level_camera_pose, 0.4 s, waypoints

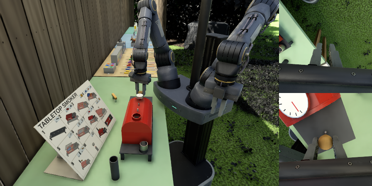R 3 492 898, 1 100 1, -89 0 45, 30. L 285 377 539, 0 100 0, 77 0 -64, 16. Base. Camera 675, 0 48 88, 100 1 0
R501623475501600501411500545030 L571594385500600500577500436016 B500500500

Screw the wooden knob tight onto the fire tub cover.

R500629474500600501411500545021
